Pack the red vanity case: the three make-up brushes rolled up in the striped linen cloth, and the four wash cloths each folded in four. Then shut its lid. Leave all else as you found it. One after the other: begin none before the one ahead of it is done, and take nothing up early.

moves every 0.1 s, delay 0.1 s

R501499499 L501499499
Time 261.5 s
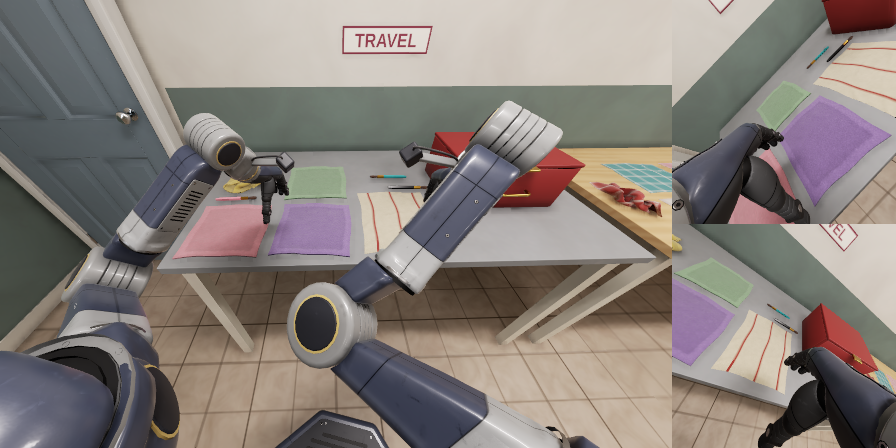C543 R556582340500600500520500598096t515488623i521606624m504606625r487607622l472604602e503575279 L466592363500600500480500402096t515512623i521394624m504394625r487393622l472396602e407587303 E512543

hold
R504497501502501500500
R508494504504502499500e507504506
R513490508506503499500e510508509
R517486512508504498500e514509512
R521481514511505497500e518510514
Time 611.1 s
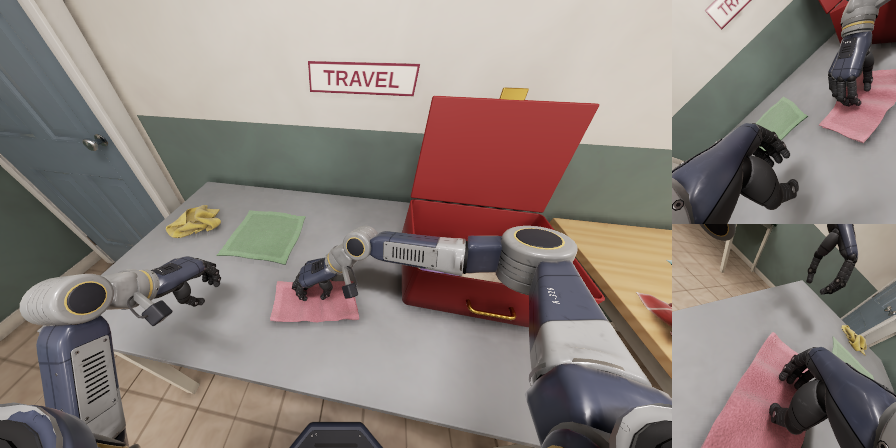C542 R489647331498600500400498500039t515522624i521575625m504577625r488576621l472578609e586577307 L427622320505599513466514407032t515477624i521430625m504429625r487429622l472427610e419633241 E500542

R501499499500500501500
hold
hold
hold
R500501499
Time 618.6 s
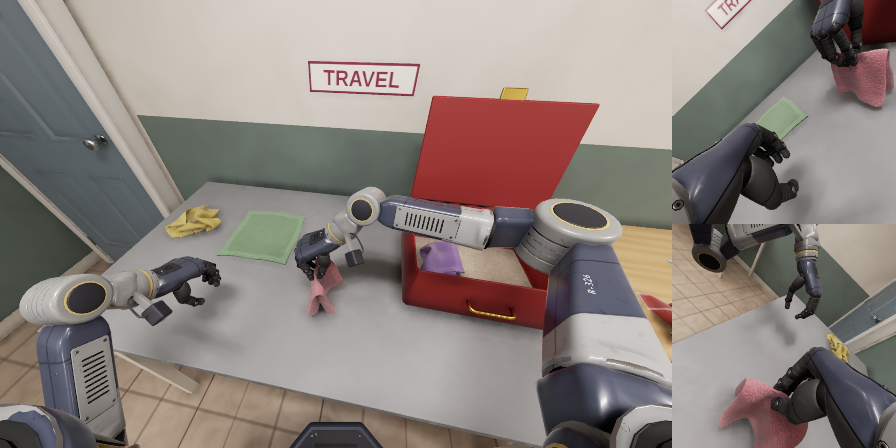C542 R490618331498600500400498500004t516531625i522550626m505550627r488547622l472549610e589563306 L427622320505599513466514407032t515477624i521430625m504429625r487429622l472427610e419633241 E500542

R502486500
R502493499
R500497499
hold
hold
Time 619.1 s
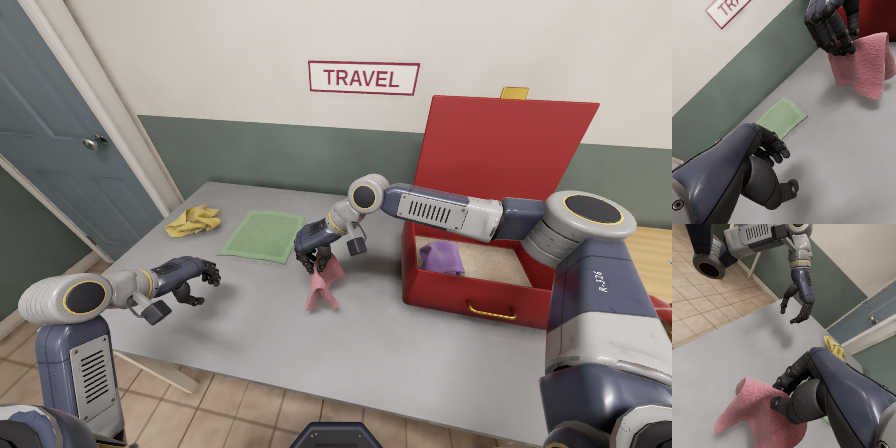C542 R490614332498600500400498500004t517532625i524551626m505551627r488547622l472549610e589560306 L427622320505599513466514407032t515477624i521430625m504429625r487429622l472427610e418633241 E500542

R501500499
hold
hold
R501500499
hold
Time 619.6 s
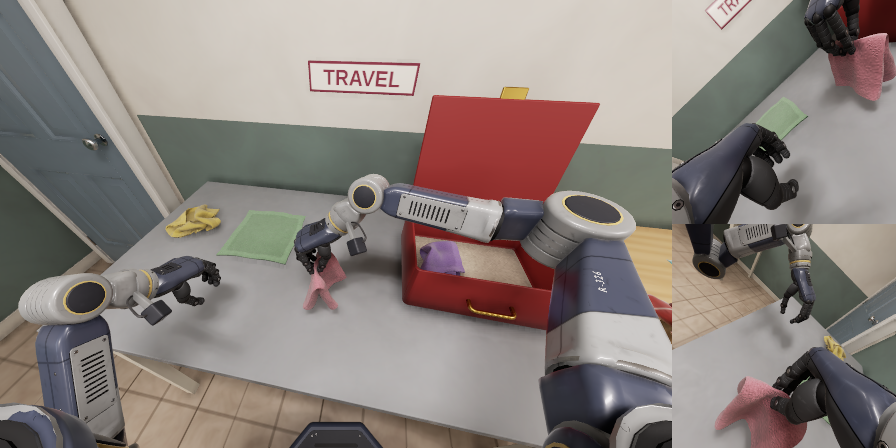C542 R490614332498600500400498500004t517532625i524551626m505551627r488547622l472549610e589560306 L427622320505599513466514407032t515477624i521430625m504429625r487429622l472427610e418633241 E500542

hold
hold
hold
hold
hold
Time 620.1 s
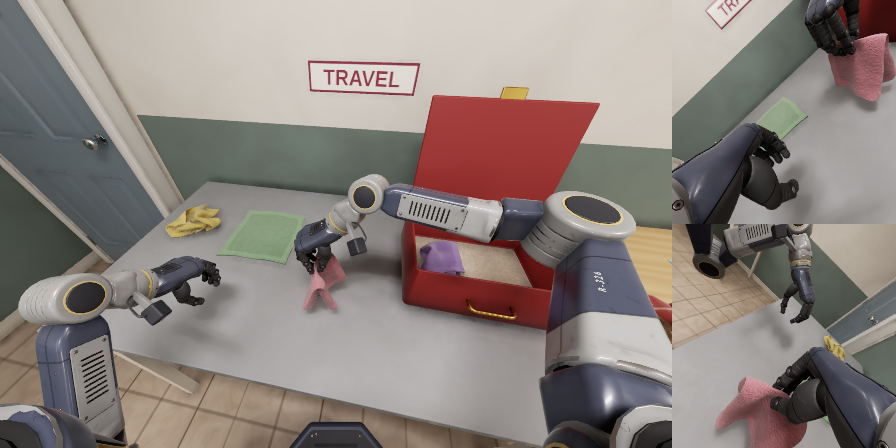C542 R490614332498600500400498500004t517532625i524551626m505551627r488547622l472549610e589560306 L427622320505599513466514407032t515477624i521430625m504429625r487429622l472427610e418633241 E500542

hold
hold
hold
hold
hold
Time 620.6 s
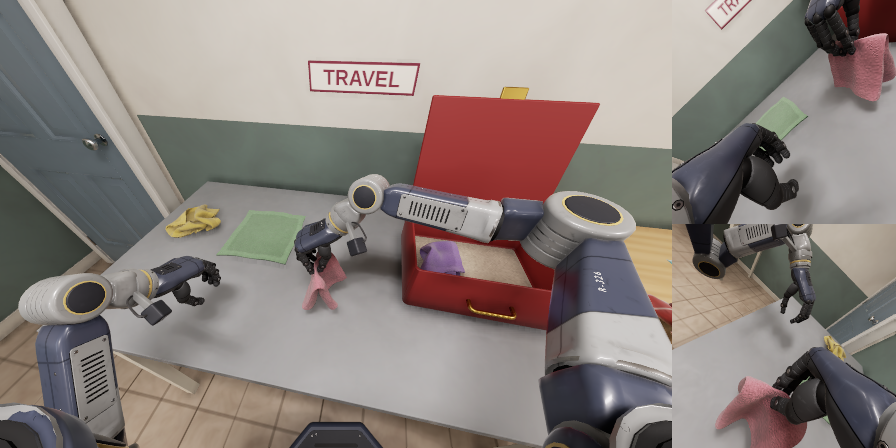C542 R490614332498600500400498500004t517532625i524551626m505551627r488547622l472549610e589560306 L427622320505599513466514407032t515477624i521430625m504429625r487429622l472427610e418633241 E500542

hold
hold
hold
hold
hold
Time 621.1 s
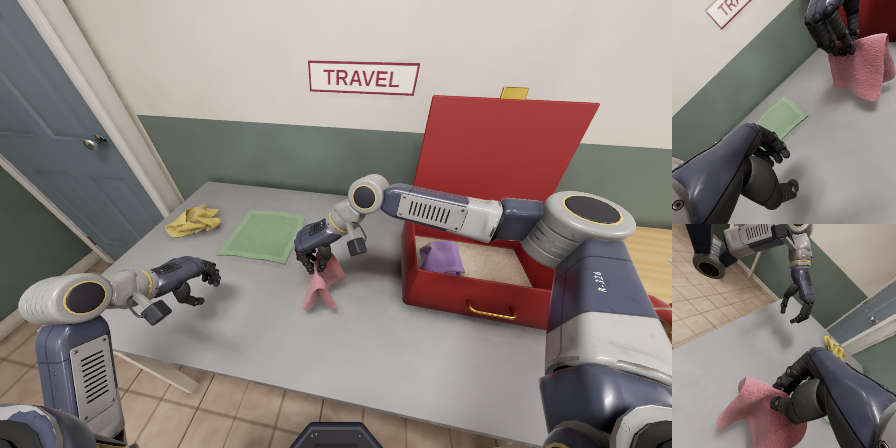C542 R490614332498600500400498500004t517532625i524551626m505551627r488547622l472549610e589560306 L427622320505599513466514407032t515477624i521430625m504429625r487429622l472427610e418633241 E500542

hold
hold
hold
hold
hold
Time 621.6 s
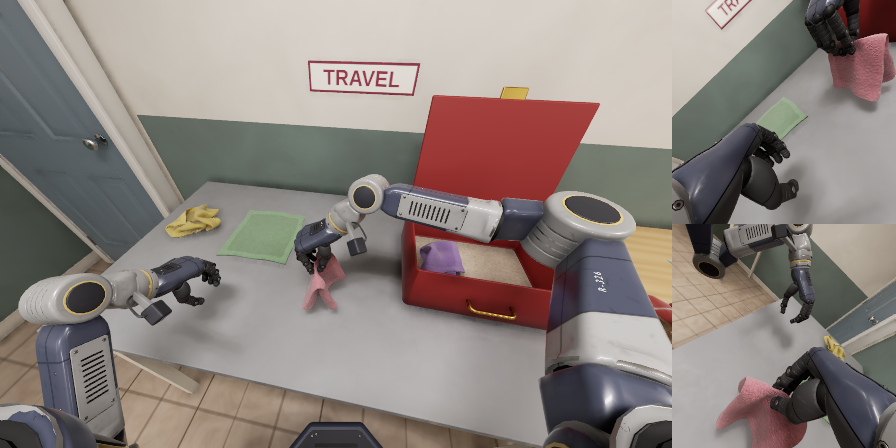C542 R490614332498600500400498500004t517532625i524551626m505551627r488547622l472549610e589560306 L427622320505599513466514407032t515477624i521430625m504429625r487429622l472427610e418633241 E500542

hold
hold
hold
hold
hold
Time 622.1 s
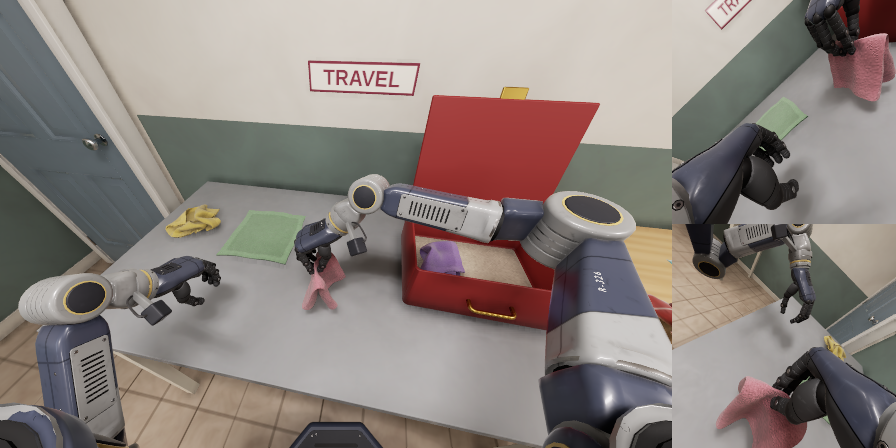C542 R490614332498600500400498500004t517532625i524551626m505551627r488547622l472549610e589560306 L427622320505599513466514407032t515477624i521430625m504429625r487429622l472427610e418633241 E500542

hold
hold
hold
hold
hold
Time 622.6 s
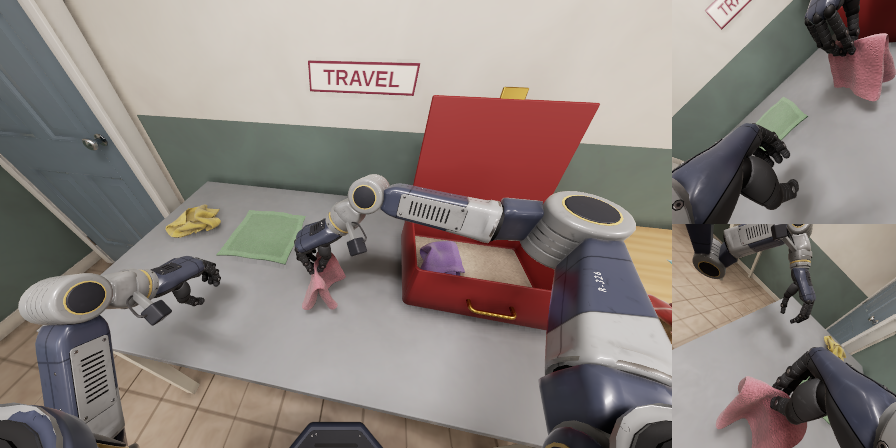C542 R490614332498600500400498500004t517532625i524551626m505551627r488547622l472549610e589560306 L427622320505599513466514407032t515477624i521430625m504429625r487429622l472427610e418633241 E500542

R504486500500503500500
R507472501500507500500
R513461502500510500500e509471491
R518455503500512499500i495483492
R522457504500513499500
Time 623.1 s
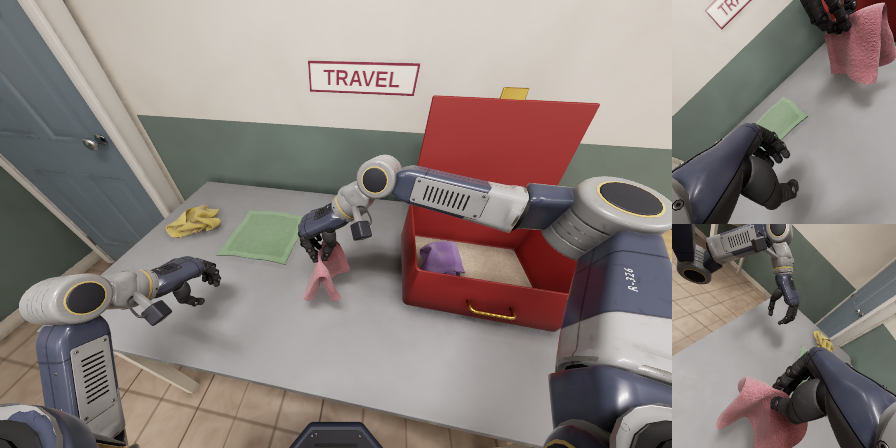C542 R496599333498600500401498515004t516532625i524551626m505551627r488547622l472549610e594549302 L427622320505599513466514407032t515477624i521430625m504429625r487429622l472427610e419633241 E500542

R525464505500514499500e516484485
R530471507499515499500e519498486
R535475507499516499500e521511488
R541478508500517500500e524514485
R546481509500518500500e524512482
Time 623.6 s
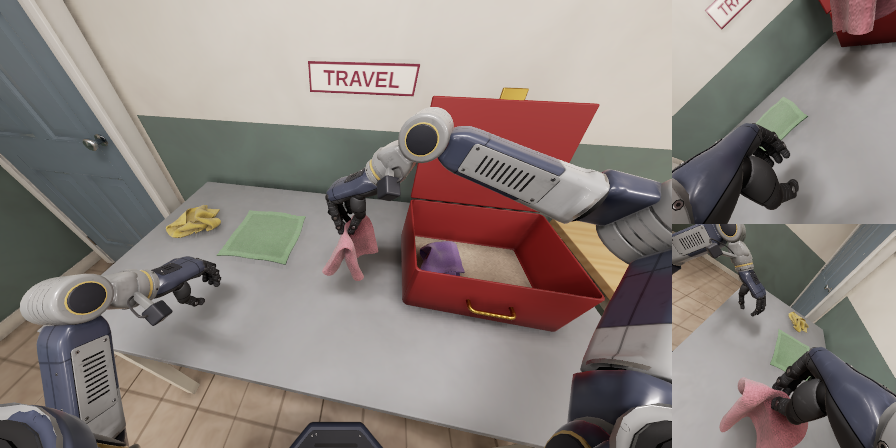C542 R513583337499600500410499543004t515532625i524550626m505551627r488547622l472549610e606549293 L427622320505599513466514407032t515477624i521430625m504429625r487429622l472427610e419633241 E500542

R548485508500518500500e522515482
R548489508500517500500e521515481
R548493508500517499500
R547496507500517499500
R547498506500517499500t504531488e517508478
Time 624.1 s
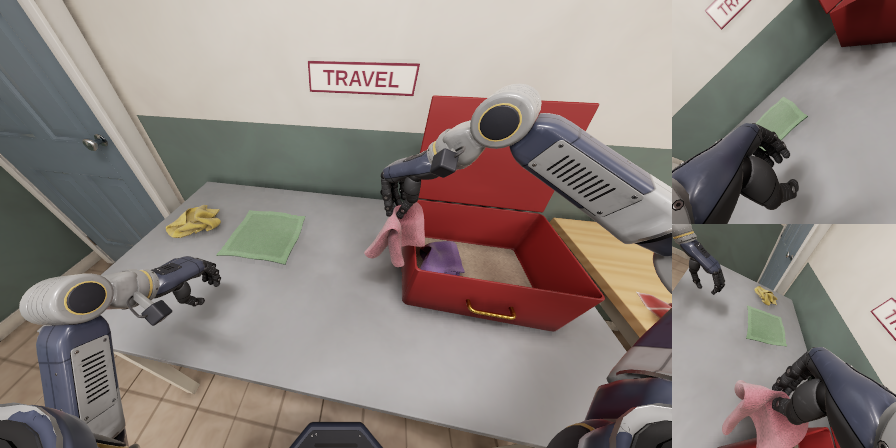C542 R540577342499600500430499571004t514532625i524550626m505551627r488547622l472549610e618554281 L427622320505599513466514407032t515477624i521430625m504429625r487429622l472427610e419633241 E500542

R548499506500517500500e514514481
R548499506499517500500e513507479
R548499506499517499500
R548499505500517499500
R548499504500517500500e509500479
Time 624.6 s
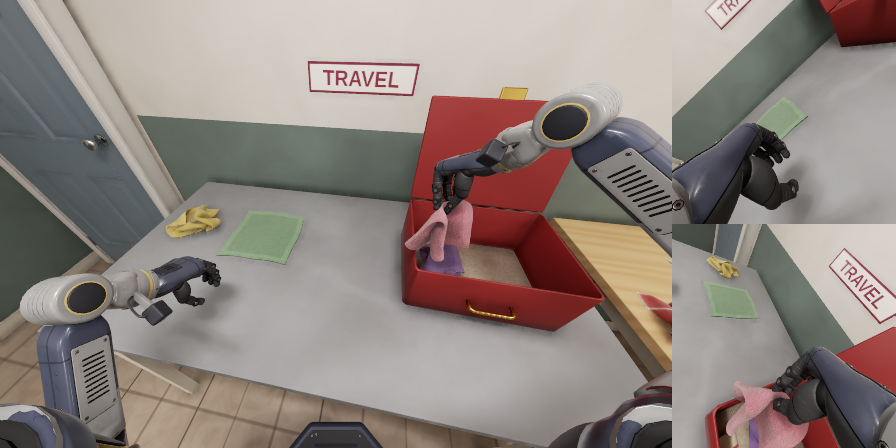C542 R567577346499600500457500590003t512532625i524549625m505552628r488547622l472549610e625558268 L427622321505599513466514407032t515477624i521430625m504429625r487429622l472427610e419633241 E500542

R549499503500517500500e508498479
R549499503499517499500e507497480
R549502502498516499500e505498484
R551504501497515499500e504499486
R551506500496514499500e503498488
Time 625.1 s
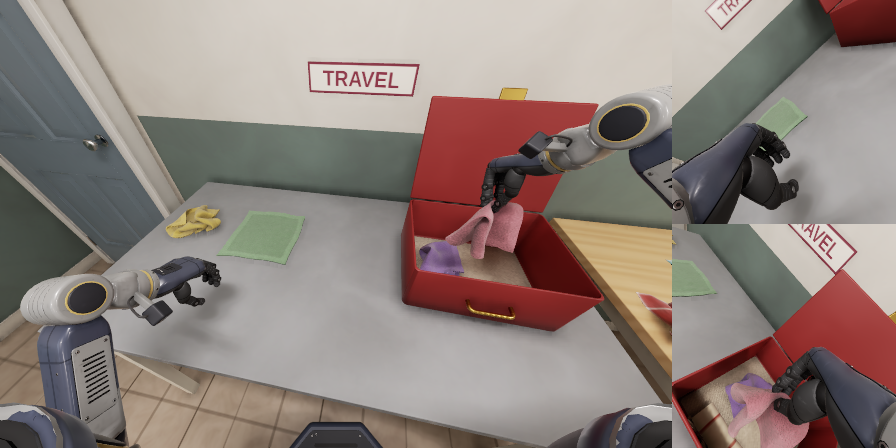C542 R595578348499600497487503599003t511532625i523549625m505552628r488547622l472549610e628558258 L427622321505599513466514407032t515477624i521430625m504429625r487429622l472427610e419633241 E500542

R551508500496514499500
R547511500496515499500
R541514501495514500500i496485493
R536520502492511500500e498499507
R531528503489507500500e497502512
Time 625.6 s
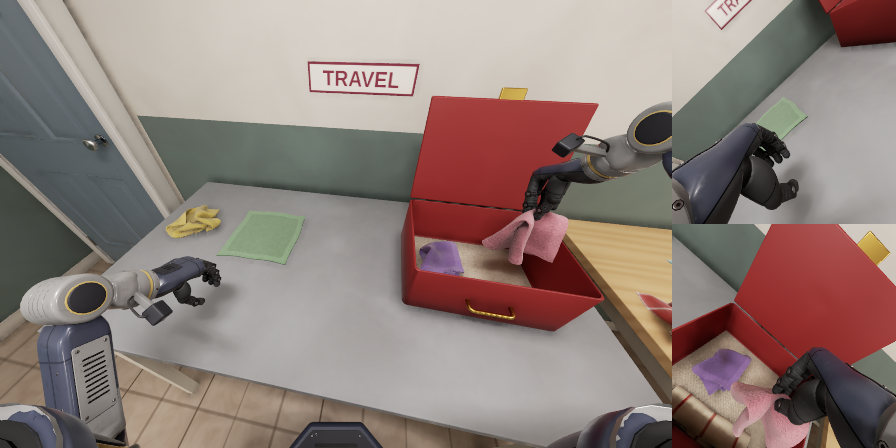C542 R620586348497599486512514598003t510532625i521548625m505552628r488548622l472549610e629558257 L427622321505599513466514407032t515477624i521430625m504429625r487429622l472427610e418633241 E500542

R524538504488504501500e496508517
R518547505487503502500e494511521
R510550505485502502500
R503545505485501502500
R499536504488500501500
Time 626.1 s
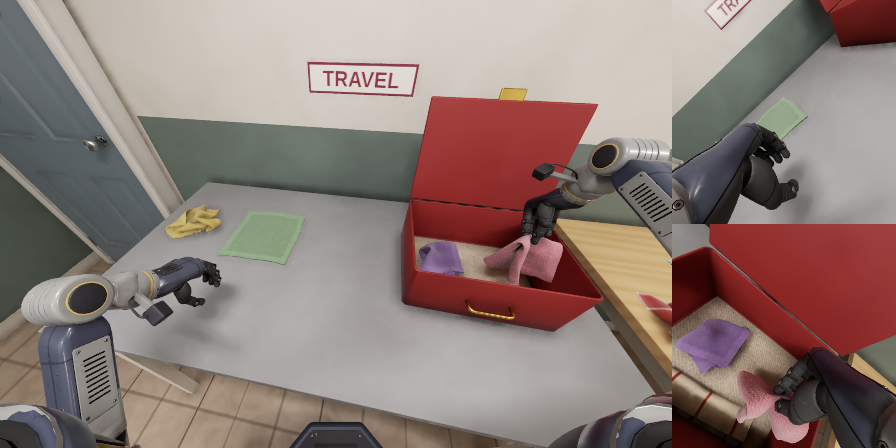C542 R628611350492592461516540590003t509532625i520548625m505552627r488548622l472549610e624565270 L427623321505599513466514407032t515477624i521430625m504429625r487429622l472427610e419633241 E500542

R499525502492500500500
R499511500496500500500
R500502499
hold
hold
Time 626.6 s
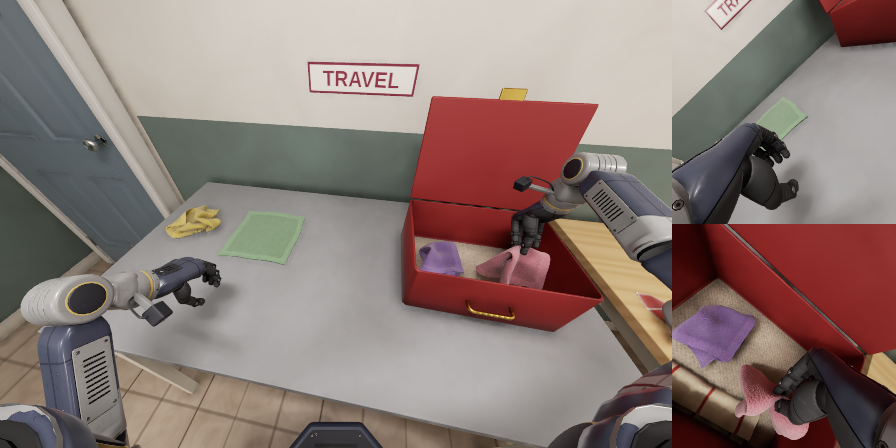C542 R629618350491588454516547587003t509531625i520548625m505551627r488548622l472549610e622567275 L427622320505599513466514407032t515477624i521430625m504429625r487429622l472427610e419633241 E500542

hold
hold
R498498499
hold
R498498499
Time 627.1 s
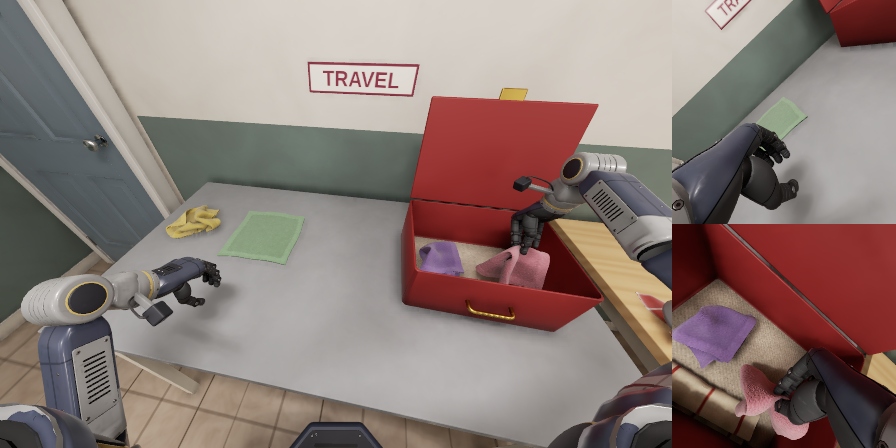C542 R628618351491588454516547587003t509531625i520548625m505551627r488548622l472549610e622567274 L427623320505599513466514407032t515477624i521430625m504429625r487429622l472427610e419633241 E500542

hold
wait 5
R500503499
R500507499499500500500
R500510500498500500500
R500512501498500500500
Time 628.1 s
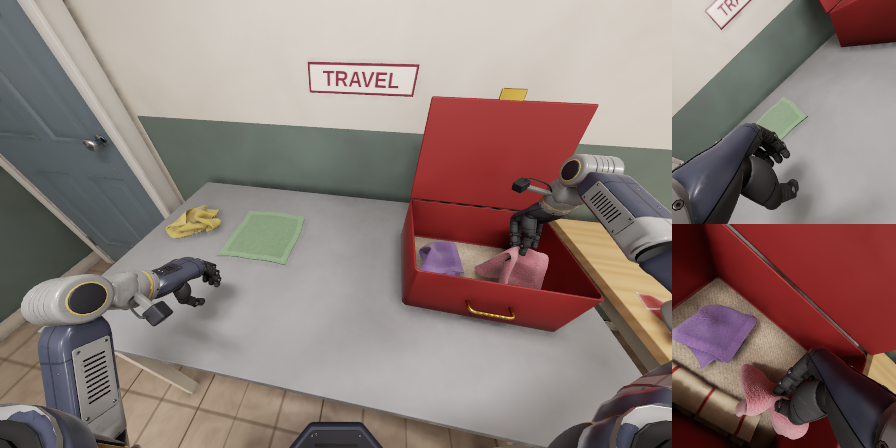C542 R628619351491588453516548587003t509531625i520548625m505551627r488548622l472549610e622568275 L427623321505599513466514407032t515477624i521430625m504429625r487429622l472427610e419633241 E500542

R500513501498500500500
R500511502
R501509505499501500500
R502508508
R502507510499500500500
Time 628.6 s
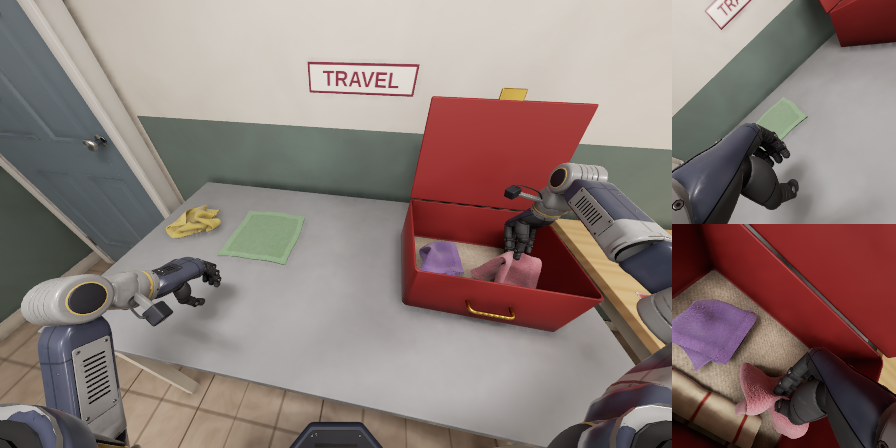C542 R629627353490586450516551585003t509531625i520548625m505551627r488548622l472549610e618571280 L427623320505599513466514407032t515477624i521430625m504429625r487429622l472427610e419633241 E500542

R502507511
R502507511
R503506510
R503506510
R502506510
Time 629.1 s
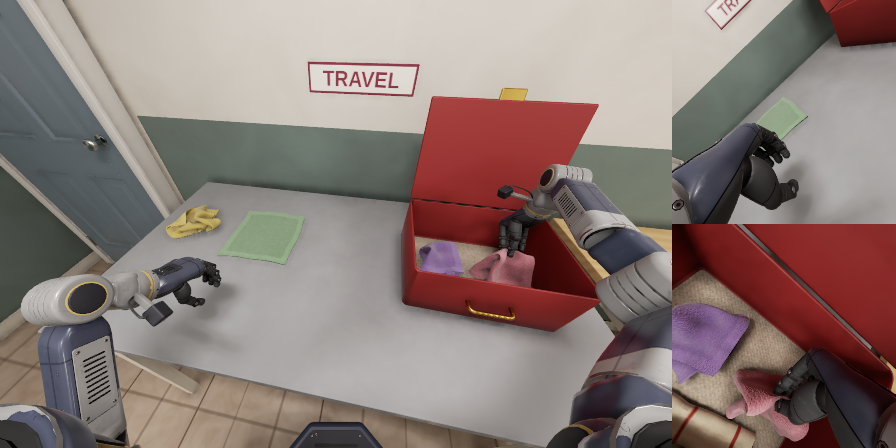C542 R631631359490586450516551584003t509531625i520548625m505551627r488548622l472549610e611572289 L427623320505599513466514407032t515477624i521430625m504429625r487429622l472427610e419633241 E500542

R501505508
R500502505
R500500501
hold
hold
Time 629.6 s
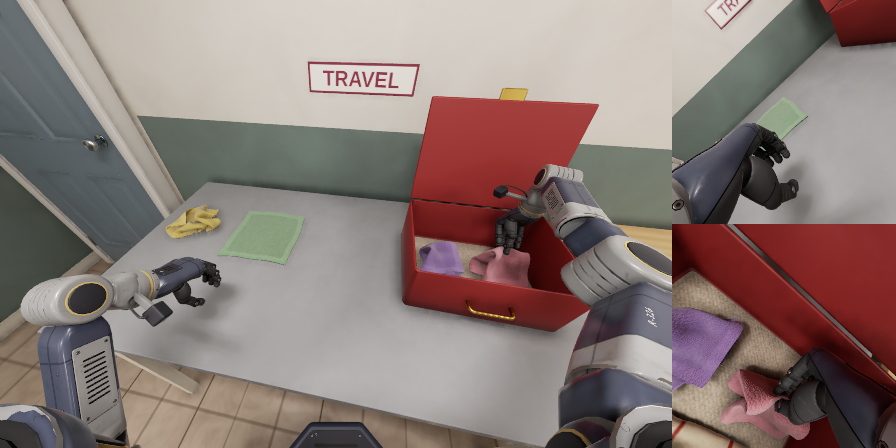C542 R632633363490586450516551584003t509531625i520548625m505551627r488548622l472549610e606572294 L427623320505599513466514407032t515477624i521430625m504429625r487429622l472427610e419633241 E500542

hold
hold
R499499499499500500500
hold
R499500499
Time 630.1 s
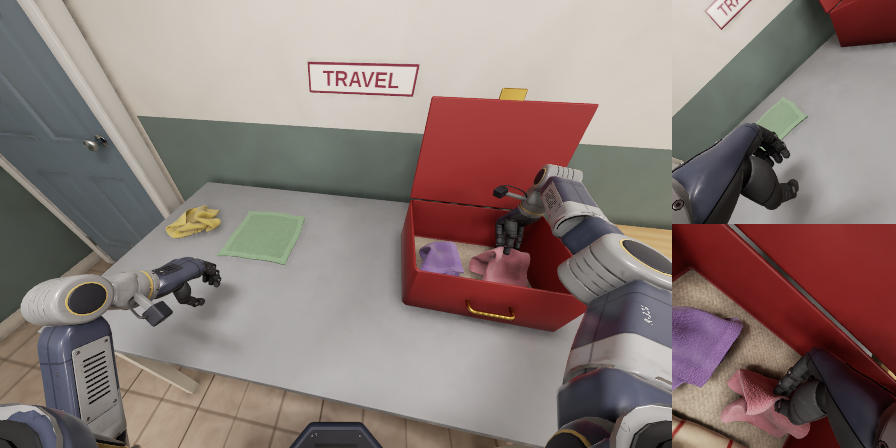C542 R632633363490586449516552584003t509531625i520548625m505551627r488548622l472549610e604571296 L427623320505599513466514407032t515477624i521430625m504429625r487429622l472427610e419633241 E500542

R499503500501500500500
R499506501
R500508502502500499500
R500509502
R500510501502500499500
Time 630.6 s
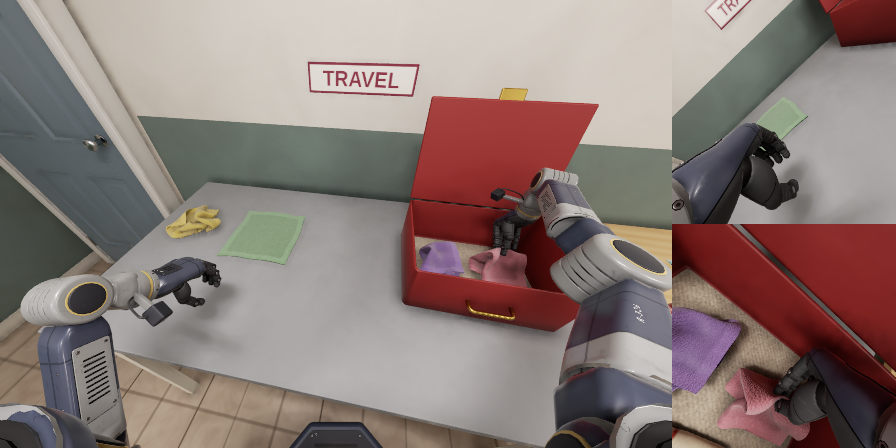C542 R632637364491587451516550585003t509531625i520548625m505551627r488548622l472549610e603573297 L427623320505599513466514407032t515477624i521430625m504429625r487429622l472427610e419633241 E500542

R499510500
R500511499502500500500
R499509499503500500500
R499506498
R499504499501500499500
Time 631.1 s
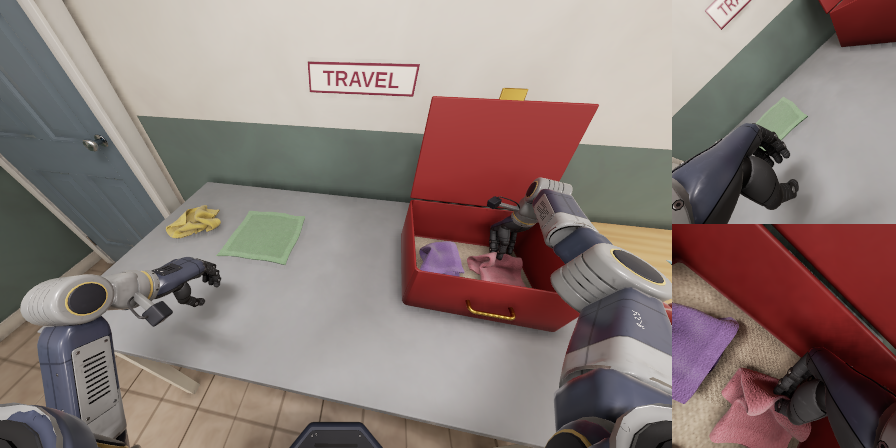C542 R632643365491589454516547587003t509531625i520548625m505552627r488548622l472549610e605577294 L427623320505599513466514407032t515477624i521430625m504429625r487429622l472427610e419633241 E500542

R499501499
hold
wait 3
R499500498
hold
hold
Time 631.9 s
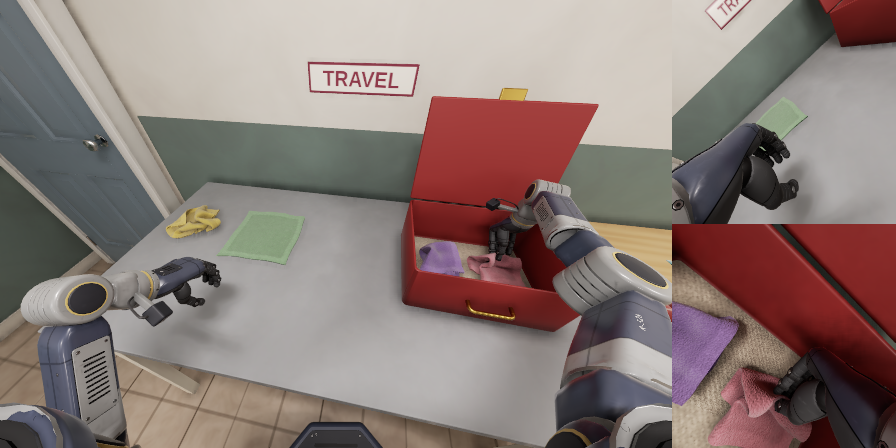C542 R632643365492589455516546587003t509532625i520548625m505552627r488548622l472549610e606577294 L427623320505599513466514407032t515477624i521430625m504429625r487429622l472427610e419633241 E500542

hold
R500499499503500500500
R500498501505500500500e511501489
R501498502507500499500e514500486
R500497503509500499500
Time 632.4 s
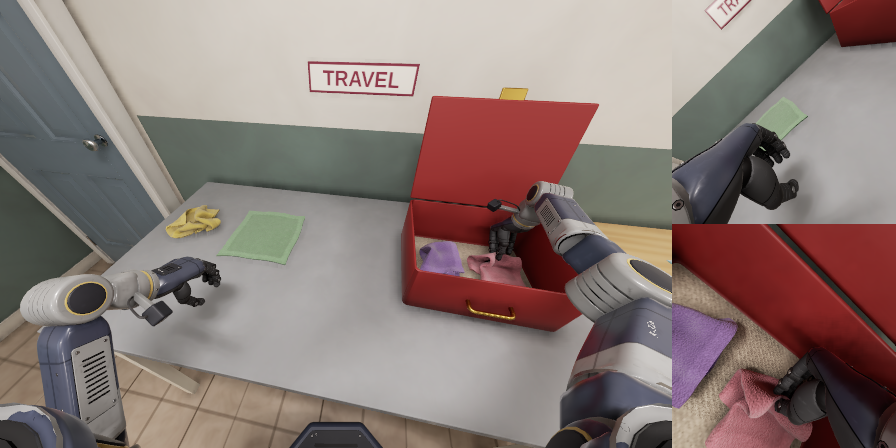C542 R632642366493592461517540590003t509532625i520548625m505552628r488548622l472549610e610577289 L427622320505599513466514407032t515477624i521430625m504429625r487429622l472427610e418633241 E500542

R500498504510500499500
R500498504510500499500
R500499504510500498500
R500499504510500498500
R500500504509500499500
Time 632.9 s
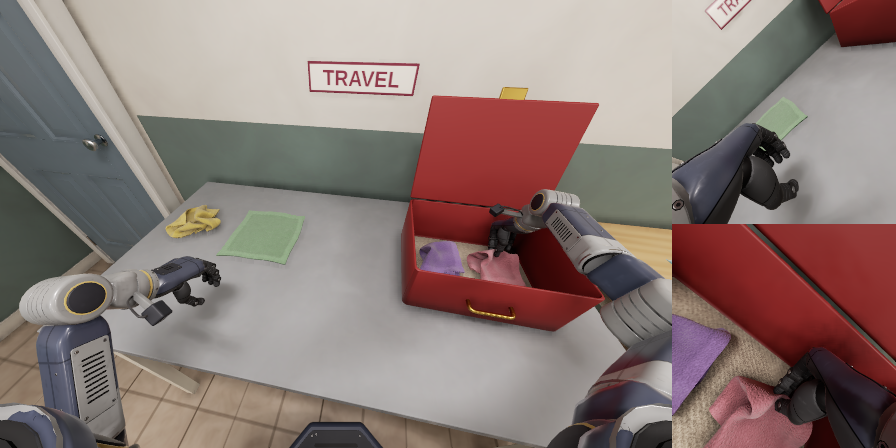C542 R633642370496598478517522596003t509532625i520548625m505552628r488548622l472549610e617580279 L427622320505599513466514407032t515477624i521430625m504429625r487429622l472427610e418633241 E500542

R500501504509500499500
R500501503508500498500
R500500502505500499500
R500500501503500500500
hold
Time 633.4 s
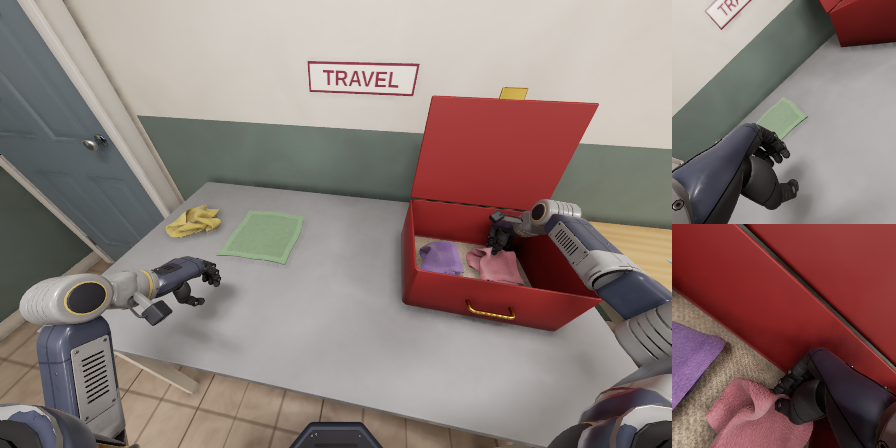C542 R633643372497599490518510598003t509533625i520549625m505553628r488548622l472549610e619583275 L427622320505599513466514407032t515477624i521430625m504429625r487429622l472427610e418633241 E500542

R499499499
hold
hold
R499495497501501499500
R499489496502501498500t507523492i500492496m500493495r499504500l499504500
R499483496502500499500t506508497i501505500m499505498r499511501l499511500
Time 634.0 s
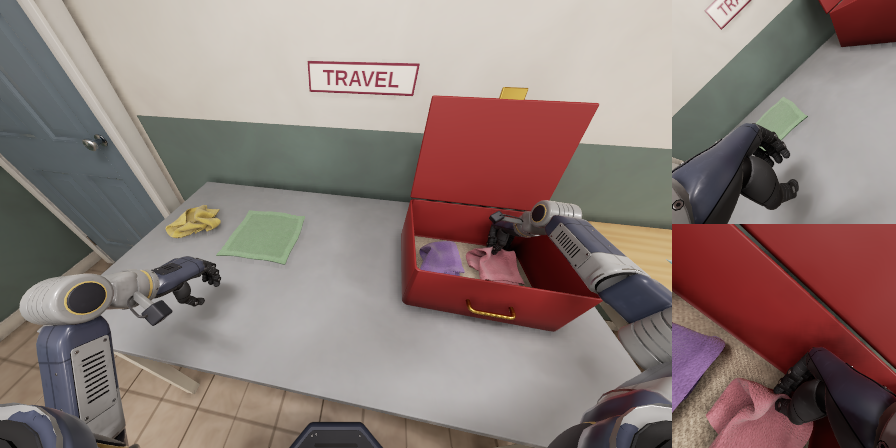C542 R633641372499600492519509598003t509533625i521549625m505553628r487548622l472549610e621583273 L427622320505599513466514407032t515477624i521430625m504429625r487429622l472427610e418633241 E500542

R499480496503500499500t506498499i500514500m499510497r500513500l500516500e506491493
R499479495503500499500t506495500i499517501m500510497l500511500e507489491
R498478495502500500500t505494501i499512499m500508498r501508499l500507500
R498478494502500500500m500504499l501504500
R498478494503500500500t500499500i500499499m500501500
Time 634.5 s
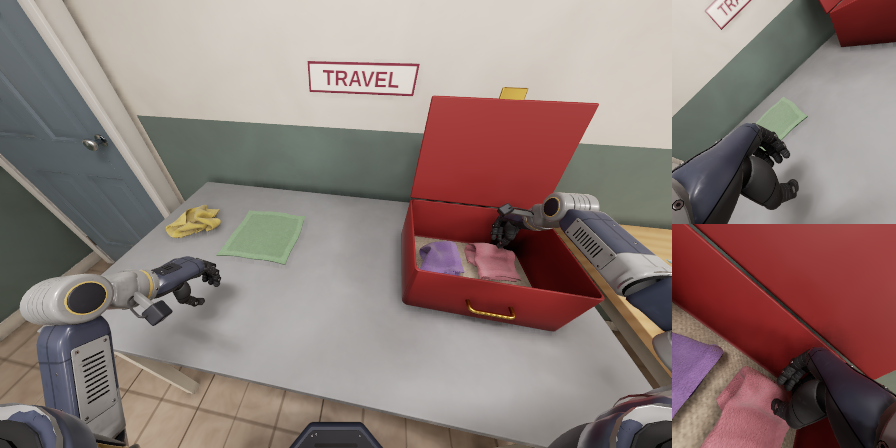C542 R632630370500600496519504598022t516529625i521567625m504566625r488563622l472565610e624578268 L427622320505599513466514407032t515477624i521430625m504429625r487429622l472427610e418633241 E500542

R498479493502500500500m500499501
R497480493502500500500
R498480493m500499500
R498480492
R497480490500500500500e504487493
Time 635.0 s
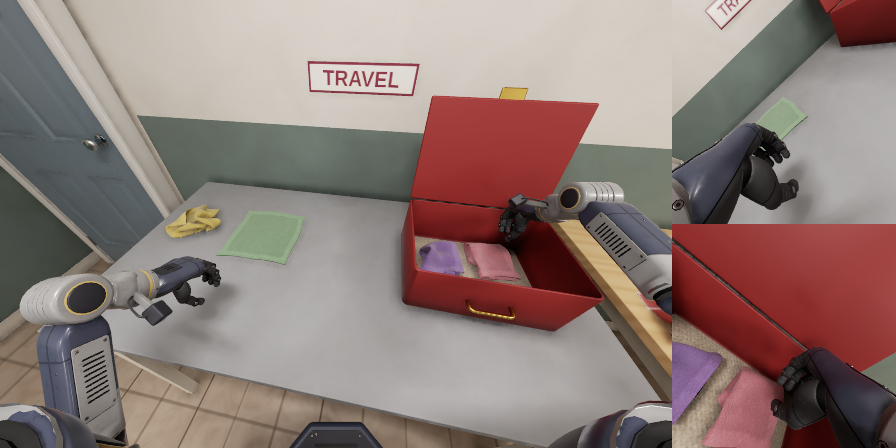C542 R632619366500600499519501598020t515529624i521565625m504564625r488564622l473567610e627574263 L427622321505599513466514407032t515477624i521430625m504429625r487429622l472427610e418633241 E500542

R497480490
R497481489
R497482488
R497482487
R496482488
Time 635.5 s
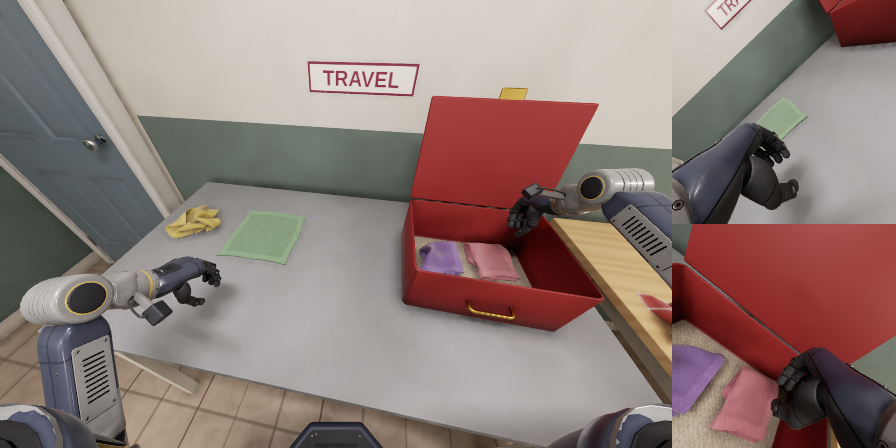C542 R630609361500600500519500598020t515529624i521565625m504564625r488564622l473567610e629569258 L427622321505599513466514407032t515477624i521430625m504429625r487429622l472427610e418633241 E500542

R497486490
R498491492
R498495495
hold
hold
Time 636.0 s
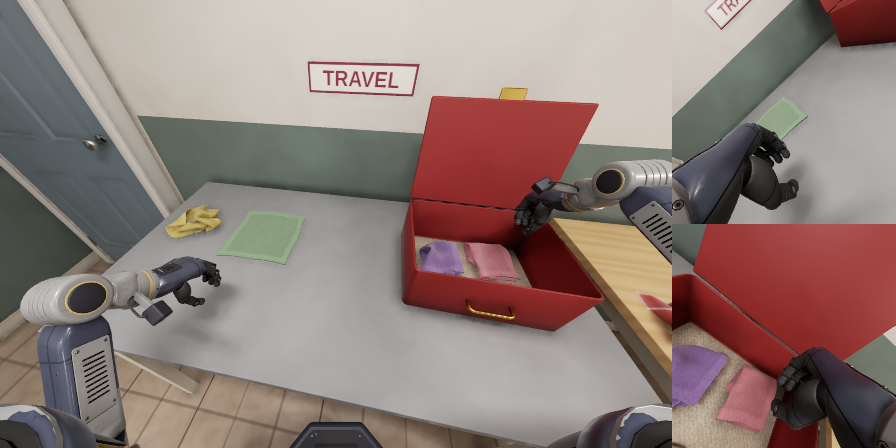C542 R629605357500600499519501598020t515529624i521565625m504564625r488564622l473567610e629568255 L427622321505599513466514407032t515477624i521430625m504429625r487429622l472427610e418633241 E500542

hold
hold
R498505499t500495500i500504500m500505500r500505500l500505500
R496512498501500500500
R495519498e500509497
R494524498r500502500e500510496 Le500500500
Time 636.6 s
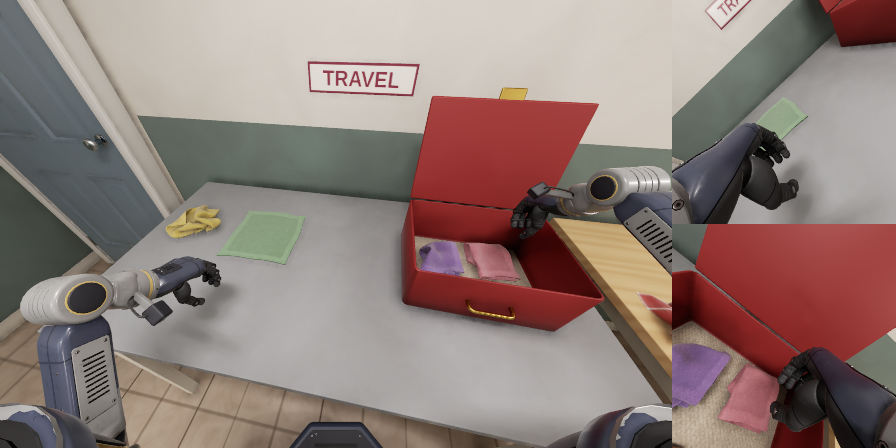C542 R628610357500600500519500598029t515525624i521568625m504569625r488569622l473571610e629571254 L427623321505599513466514407032t515477624i521430625m504429625r487429622l472427610e419633241 E500542

R493525497501500499500e500512496
R493525497e500513495
R494524498501500500500
R495526497
R496525497501500500500
